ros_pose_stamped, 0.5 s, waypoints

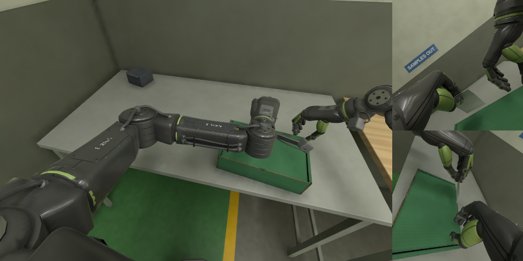R 613 -173 153, 1 2 -100, 46 89 2, 24, tips 15 27 124, 21 67 125, 4 66 125, -13 68 122, -28 69 109. L 601 -37 209, 64 -3 -77, -77 1 -64, 0, tips 15 -40 124, 21 -51 126, 4 -52 124, -13 -45 121, -28 -49 110. Base. Head 21 46. Camera 99 26 597, 65 25 -72, 36 -93 0
right_pose: {position: {x: 0.6127, y: -0.1727, z: 0.1534}, orientation: {x: 0.234, y: 0.972, z: 0.010, w: 0.001}}
right_gripper: {position: 0.0244}
right_thumb: {thumb_x: 0.0149, thumb_y: 0.0273, thumb_z: 0.1243}
right_index: {index_x: 0.0209, index_y: 0.0670, index_z: 0.1253}
right_middle: {middle_x: 0.0044, middle_y: 0.0664, middle_z: 0.1251}
right_ring: {ring_x: -0.0129, ring_y: 0.0676, ring_z: 0.1216}
right_little: {little_x: -0.0278, little_y: 0.0693, little_z: 0.1092}
left_pose: {position: {x: 0.6013, y: -0.0372, z: 0.2088}, orientation: {x: -0.658, y: 0.670, z: -0.249, w: 0.234}}
left_gripper: {position: 0.0000}
left_thumb: {thumb_x: 0.0148, thumb_y: -0.0402, thumb_z: 0.1242}
left_index: {index_x: 0.0214, index_y: -0.0508, index_z: 0.1256}
left_middle: {middle_x: 0.0039, middle_y: -0.0521, middle_z: 0.1242}
left_ring: {ring_x: -0.0125, ring_y: -0.0454, ring_z: 0.1214}
left_little: {little_x: -0.0277, little_y: -0.0492, little_z: 0.1097}
base: {forward: 0.0000, left: 0.0000, turn_left: 0.000}
head: {pan: 0.365, tilt: 0.799}

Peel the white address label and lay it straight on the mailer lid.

right_pose: {position: {x: 0.6125, y: -0.1720, z: 0.1537}, orientation: {x: 0.234, y: 0.972, z: 0.009, w: 0.001}}
right_gripper: {position: 0.0242}
right_thumb: {thumb_x: 0.0147, thumb_y: 0.0271, thumb_z: 0.1243}
right_index: {index_x: 0.0208, index_y: 0.0672, index_z: 0.1253}
right_middle: {middle_x: 0.0044, middle_y: 0.0657, middle_z: 0.1243}
right_ring: {ring_x: -0.0129, ring_y: 0.0675, ring_z: 0.1216}
right_little: {little_x: -0.0277, little_y: 0.0692, little_z: 0.1092}
left_pose: {position: {x: 0.6012, y: -0.0364, z: 0.2089}, orientation: {x: -0.658, y: 0.670, z: -0.250, w: 0.235}}
left_thumb: {thumb_x: 0.0165, thumb_y: -0.0494, thumb_z: 0.1212}
left_index: {index_x: 0.0205, index_y: -0.0432, index_z: 0.1226}
left_middle: {middle_x: 0.0043, middle_y: -0.0477, middle_z: 0.1219}
left_ring: {ring_x: -0.0125, ring_y: -0.0452, ring_z: 0.1213}
base: {forward: -0.0130, left: -0.0935, turn_left: 0.109}
